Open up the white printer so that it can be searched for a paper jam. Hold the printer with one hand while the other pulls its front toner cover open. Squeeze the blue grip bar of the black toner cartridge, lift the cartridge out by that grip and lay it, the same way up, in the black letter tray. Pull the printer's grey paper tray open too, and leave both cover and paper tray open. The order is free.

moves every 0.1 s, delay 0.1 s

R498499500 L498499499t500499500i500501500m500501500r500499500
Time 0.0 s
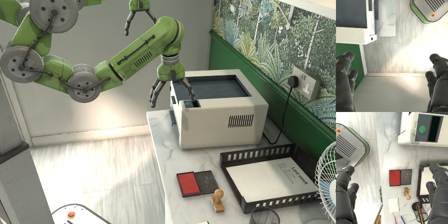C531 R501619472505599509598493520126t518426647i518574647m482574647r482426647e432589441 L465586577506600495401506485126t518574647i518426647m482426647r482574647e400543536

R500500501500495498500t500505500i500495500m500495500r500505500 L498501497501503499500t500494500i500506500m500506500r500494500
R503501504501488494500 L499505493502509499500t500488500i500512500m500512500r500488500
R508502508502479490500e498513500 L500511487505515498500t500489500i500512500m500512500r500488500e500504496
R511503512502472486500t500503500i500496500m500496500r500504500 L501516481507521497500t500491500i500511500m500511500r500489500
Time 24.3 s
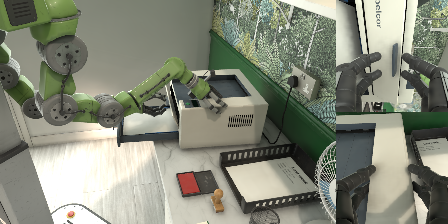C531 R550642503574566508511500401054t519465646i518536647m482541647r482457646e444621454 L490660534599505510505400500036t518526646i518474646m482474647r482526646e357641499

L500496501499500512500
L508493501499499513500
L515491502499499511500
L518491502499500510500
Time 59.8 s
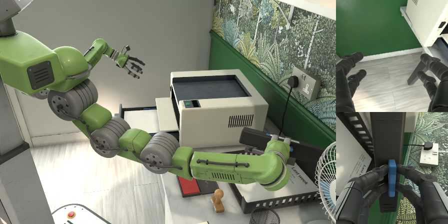C531 R591643434546534582512406532005t519490647i518511646m482510646r482488646e491631411 L454657623584554498497500400100t518558647i518442647m482443647r482558647e369640556

hold
R498497500m500465474 L498501500
Re502502500 L498505500e501504500
Re503506499 L498510499e501510500
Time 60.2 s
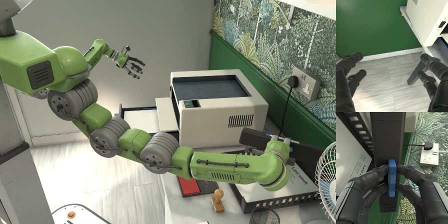C531 R591643434546534582512406532005t519490647i518511646m482510646r482488646e491631411 L454657623584554498497500400100t518558647i518442647m482443647r482558647e369641556

Re503508499 L498514499e501515500
Re503509499 L498515500e501516501
Re503509499 L498517500e501517501
Re503509499 L498516500e501517501
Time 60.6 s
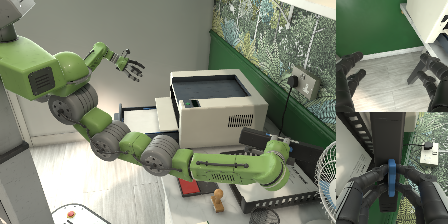C531 R591644434546534582513406532005t519490647i518511646m482510646r482488646e492635410 L454664623584554498497500400100t518558647i518442647m482443647r482558647e369647556

Re503508499 L498514499e502515500
Re503507499 L499510499e502511500
Re502504499 L499506499e502506500
L498502500e501503502
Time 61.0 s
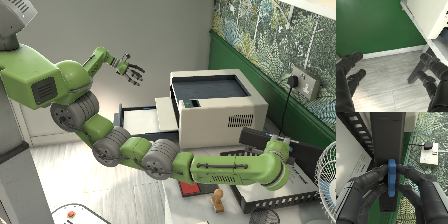C531 R591643434546534582512406532005t519490647i518511646m482510646r482488646e492638410 L454669623584554498497500400100t518558647i518442647m482443647r482558647e369653556

Le501500502
hold
hold
hold
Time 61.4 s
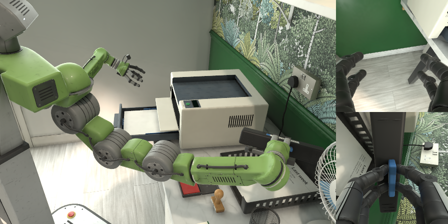C531 R591643434546534582512406532005t519490647i518511646m482510646r482488646e492638410 L454670623584554498497500400100t518558647i518442647m482443647r482558647e369653556

R499501500498497500500
R501505501494495501500
R502512501490493501500
R503519502487492501500
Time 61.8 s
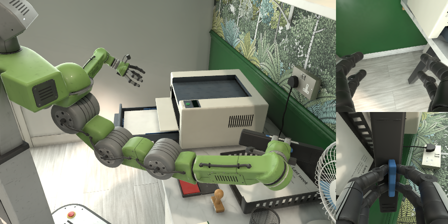C531 R592645434542538582512408537005t519490647i518511646m482510646r482488646e494635410 L454670623584554498497500400100t518558647i518442647m482443647r482558647e369653556

R501524502488492501500
R500526502491495501500i501463473m501465475r501527487
R498527500494498501500
R498524501497499501500
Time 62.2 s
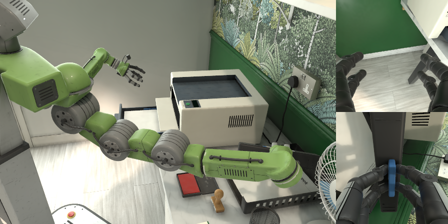C531 R593657435533553578509416553005t519490648i518511646m482510646r482488647e499628411 L454670623584554498497500400100t518558647i518442647m482443647r482558647e369653556

R498520502
R499518502
R499515502
R498512502
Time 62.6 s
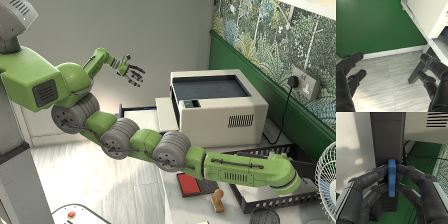C531 R593667435531555577510417555005t519490648i518511646m482510646r482488647e500630412 L454670623584554498497500400100t518558647i518442647m482443647r482558647e369653556

R498508502
R498504501
hold
R497498500
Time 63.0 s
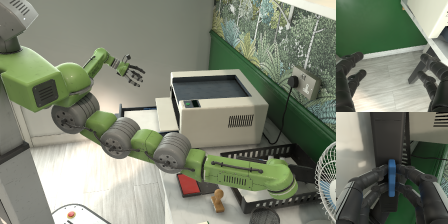C531 R593671436532555577510417555005t519490648i518511646m482510646r482488647e500632412 L454670623584554498497500400100t518558647i518442647m482443647r482558647e369653556

Rt499522489i501464474m501466476r501527487
hold
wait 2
R497500499499500500500t500512495i500480489m500481490r500514494
R497502498498500500500t501500500i500499500m500499500r500501500
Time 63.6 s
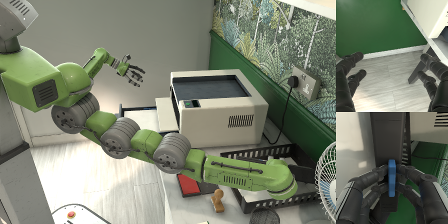C531 R593671436532555577510417555005t518490647i518511646m482510646r482488647e500632412 L454670623584554498497500400100t518558647i518442647m482443647r482558647e369653556

R496504495497500500500t500499500i500501500m500501500r500499500
R495505493497500501500t500499500i500502500m500502500r500499500
R495507490495500502500t500499499i500502499m500502499r500499499
R495508489494500502500t500498499i500502499m500503499r500499499
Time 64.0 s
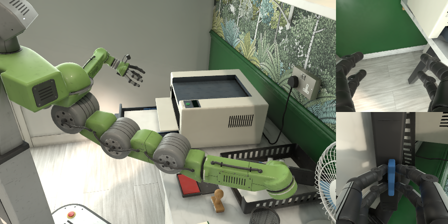C531 R593674434531559574511420559011t518487648i518513647m482512646r482485648e500631412 L454670623584554498497500400100t518558647i518442647m482443647r482558647e369653556

R495508489494500501500t500494499i500506500m500506500r500496499
R495507490494500501500t500494499i500504501r500496499
R495506490493500501500t500495499
R496506490492500502500t500500499
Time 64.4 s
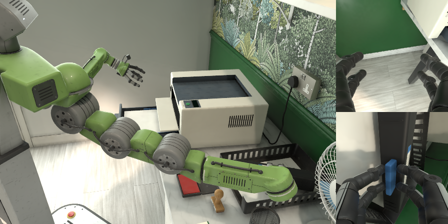C531 R592678430530566569512426566021t519481647i518517646m482517646r482479647e500632411 L454670623584554498497500400100t518558647i518442647m482443647r482558647e369653556

R496506491492501502500t500502500
R496505492493501502500i500501500
R496502493493500502500t500501500i500498500m500499500r500501499
R496498493493500502500t500501500i500501500m500500501r500501500
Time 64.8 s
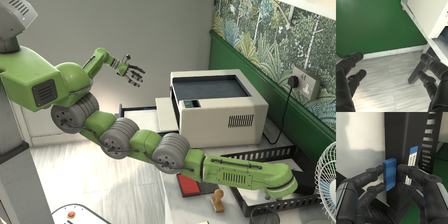C531 R591680426528574561514434574020t519481647i518518647m482518646r482481646e500632412 L454670623584554498497500400100t518558647i518442647m482443647r482558647e369653556

R497493494494500502500
R497490495496500501500i500501500
R497487496
R497487496499500500500r500499501
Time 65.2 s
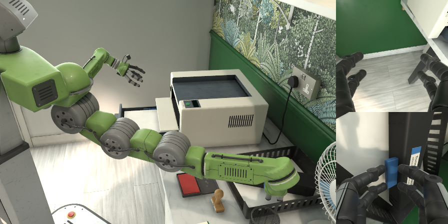C531 R590678424527579555516440578020t519482647i518518647m482518647r482483646e500631413 L454670623584554498497500400100t518558647i518442647m482443647r482558647e370653556

R497485497
R498485498m500500499 L499499500
R498489499
hold
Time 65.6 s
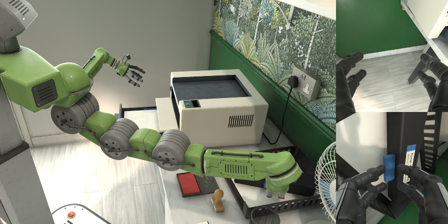C531 R590673422527579555516440579020t519482647i518518647m482518647r482482647e500628412 L454670623584554498497500400100t518558647i518442647m482443647r482558647e370653556

hold
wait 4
R498499500
hold
hold
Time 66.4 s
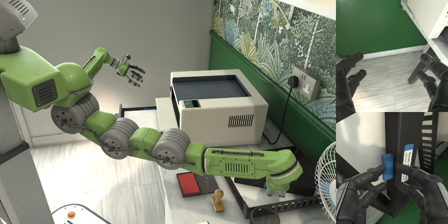C531 R590673423526579555516440579020t519482647i518518647m482518646r482482647e500628412 L454670623584554498497500400100t518558647i518442647m482443647r482558647e370653556

hold
R497492500501501500500t500495500i500505500m500506501r500495500
R496485500502503500500t500489500i500511500m500511501r500489500
R493474500503505499500t500485500i500516500m500516500r500485500
R489466501505508498500
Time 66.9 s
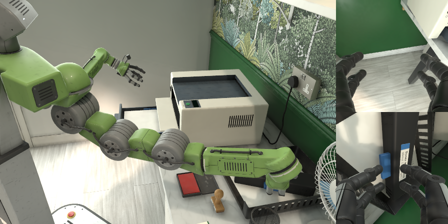C531 R589667423529578556519438577039t519472647i518527647m482527647r482473647e498629412 L454670623584554498497500400100t518558647i518442647m482443647r482558647e370653556

R483460501506510497500
R479459501508512497500
R474460501509514496500t500499500
R472464501510514496500
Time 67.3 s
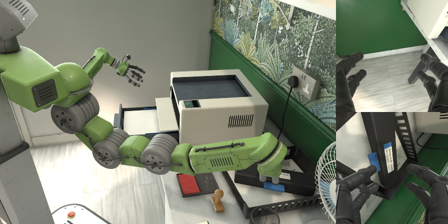C531 R582651423543571556528431566052t519466647i518535647m482534646r482466647e488636413 L454670623584554498497500400100t518558647i518442647m482443647r482558647e370653556

R475472502508511496500
R481480501506508497500
R489490500504504499500
hold
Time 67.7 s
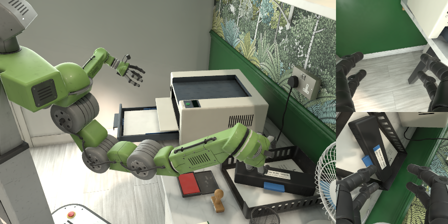C531 R574643423553564556533424556053t519466647i518535647m482535646r482466647e480641414 L454670623584554498497500400100t518558647i518442647m482443647r482558647e370653556

hold
hold
R498499500
hold
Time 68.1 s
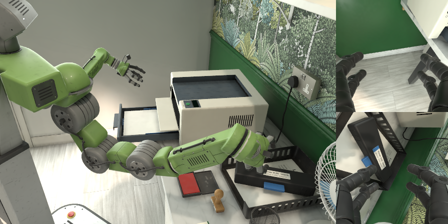C531 R574643423553564556533424556053t519466647i518535647m482535646r482466647e480641414 L454670623584554498497500400100t518558647i518442647m482443647r482558647e370653556

hold
hold
hold
hold
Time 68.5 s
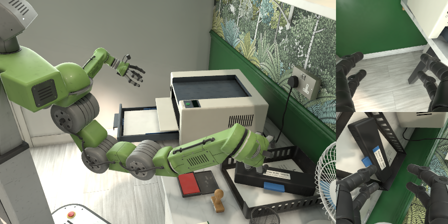C531 R574643423552564556533424556053t519466647i518535647m482535646r482466647e480641414 L454670623584554498497500400100t518558647i518442647m482443647r482558647e370653556

hold
hold
hold
hold
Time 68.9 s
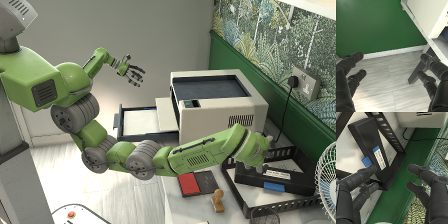C531 R574643423552564556533424556053t519466647i518535647m482535646r482466647e480641414 L454670623584554498497500400100t518558647i518442647m482443647r482558647e370653556

done
